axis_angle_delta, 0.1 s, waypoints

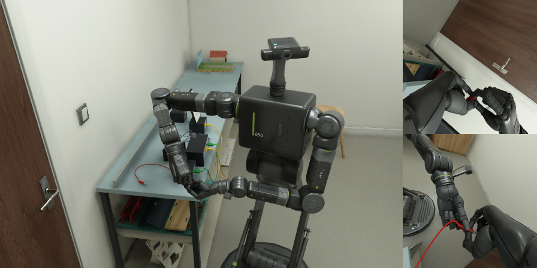R 313 -278 194, -10 -12 -99, 52 84 -16, 1, tips 19 35 106, 20 56 108, 6 45 63, -10 43 56, -22 42 51. L 303 -270 198, 14 -86 48, -38 40 83, 3, tips 15 -33 125, 16 -60 126, 6 -44 74, -10 -40 66, -21 -39 59. Base. Camera 1290 435 1078, -75 -47 -47, -51 86 -5

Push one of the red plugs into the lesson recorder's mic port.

right position: 0.0 0.0 0.0; rotation: -0.04 -0.73 0.68 0.4; gripper: 0.0; thumb: 0.2 1.2 -0.7; index: 0.1 -1.1 -0.8; middle: 0.0 -0.1 0.0; ring: 0.1 0.0 0.1; little: 0.0 0.0 0.0
left position: 0.0 0.0 0.0; gripper: 0.0; thumb: 0.3 -2.9 -1.3; index: 0.6 3.0 -1.4; middle: 0.0 0.0 -0.3; ring: 0.0 0.0 -0.3; little: 0.1 0.0 -0.3
base: 0.0 0.0 0.0
